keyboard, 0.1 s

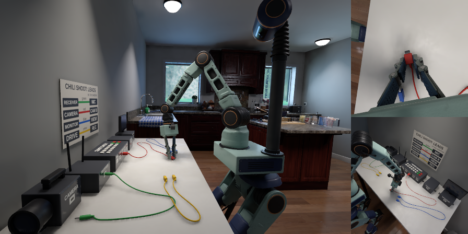R -16 329 1008, 12 98 -18, -83 0 -56, 20. Base. Camera 352, 0 10 100, 100 -2 0

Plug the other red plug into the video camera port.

> r6 x8
